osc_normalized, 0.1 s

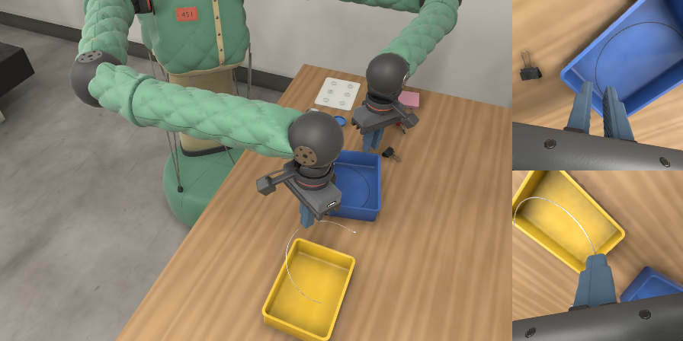R 988 49 192, 0 0 -100, -96 -27 0, 0. L 770 304 123, 0 0 -100, 15 -99 0, 14. Camera 1433 -160 841, -67 17 -72, 27 96 -3

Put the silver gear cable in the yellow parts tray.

[0.002, 0.000, -0.102, 0.000, 0.000, 0.000, 1.00, 0.000, 0.000, 0.000, 0.000, 0.000, 0.000, 0.75]
